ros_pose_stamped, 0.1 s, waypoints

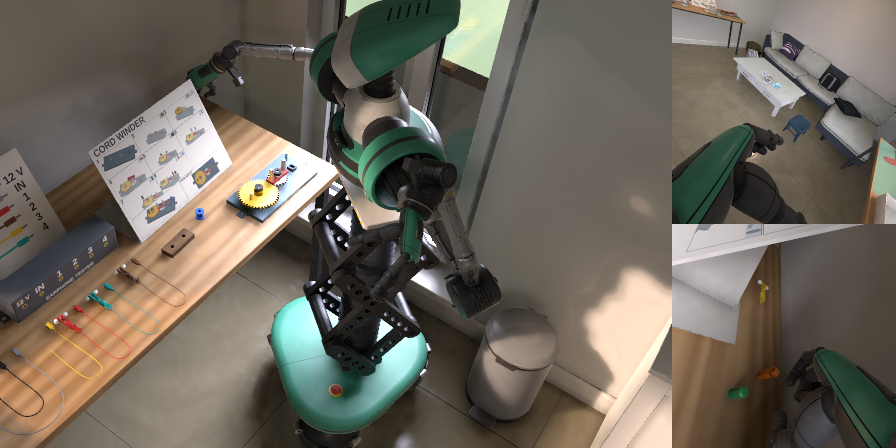R 341 -677 101, 6 -30 -95, 99 16 1, 19, tips 16 23 106, 17 71 108, 7 43 74, -10 40 66, -21 39 60. L 222 502 569, 85 -1 -53, 8 -98 15, 96, tips 15 12 123, 21 -106 124, 4 -106 125, -13 -107 122, -28 -104 102. Base. Camera 621 1323 1613, -26 -65 -72, -95 30 8
right_pose: {position: {x: 0.3409, y: -0.6774, z: 0.1012}, orientation: {x: 0.641, y: 0.752, z: -0.095, w: 0.120}}
right_gripper: {position: 0.0189}
right_thumb: {thumb_x: 0.0164, thumb_y: 0.0231, thumb_z: 0.1061}
right_index: {index_x: 0.0168, index_y: 0.0707, index_z: 0.1076}
right_middle: {middle_x: 0.0065, middle_y: 0.0433, middle_z: 0.0738}
right_ring: {ring_x: -0.0098, ring_y: 0.0398, ring_z: 0.0660}
right_little: {little_x: -0.0214, little_y: 0.0392, little_z: 0.0596}
left_pose: {position: {x: 0.2222, y: 0.5018, z: 0.5689}, orientation: {x: 0.872, y: 0.072, z: 0.481, w: 0.048}}
left_gripper: {position: 0.0960}
left_thumb: {thumb_x: 0.0151, thumb_y: 0.0120, thumb_z: 0.1231}
left_index: {index_x: 0.0211, index_y: -0.1056, index_z: 0.1242}
left_middle: {middle_x: 0.0040, middle_y: -0.1062, middle_z: 0.1253}
left_ring: {ring_x: -0.0126, ring_y: -0.1069, ring_z: 0.1215}
left_little: {little_x: -0.0281, little_y: -0.1044, little_z: 0.1022}
base: {forward: 0.0000, left: 0.0000, turn_left: 0.000}

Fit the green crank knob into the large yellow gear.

right_pose: {position: {x: 0.3419, y: -0.6760, z: 0.0446}, orientation: {x: 0.640, y: 0.753, z: -0.096, w: 0.121}}
right_gripper: {position: 0.0190}
right_thumb: {thumb_x: 0.0164, thumb_y: 0.0230, thumb_z: 0.1060}
right_index: {index_x: 0.0162, index_y: 0.0704, index_z: 0.1074}
right_middle: {middle_x: 0.0066, middle_y: 0.0433, middle_z: 0.0739}
right_ring: {ring_x: -0.0098, ring_y: 0.0399, ring_z: 0.0662}
right_little: {little_x: -0.0213, little_y: 0.0392, little_z: 0.0597}
left_pose: {position: {x: 0.2209, y: 0.5021, z: 0.5691}, orientation: {x: 0.872, y: 0.072, z: 0.481, w: 0.046}}
base: {forward: 0.0000, left: -0.0011, turn_left: 0.000}
